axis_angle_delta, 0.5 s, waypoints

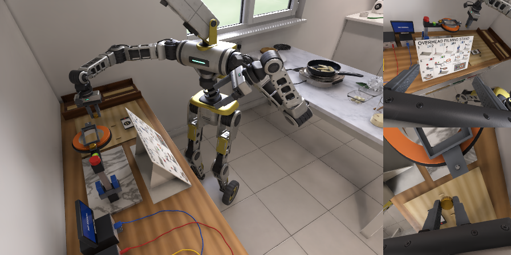R 529 -354 248, -1 1 -100, 79 -62 -1, 25. L 328 237 446, 40 -70 -59, -84 -54 8, 110. Base. Camera 905 577 849, -60 -49 -64, -60 80 -5

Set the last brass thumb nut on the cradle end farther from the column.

right position: 5.2 1.2 3.8; rotation: -0.03 -0.05 1.00 12.0; gripper: 1.5
left position: 0.0 0.0 0.0
base: 0.0 0.0 0.0
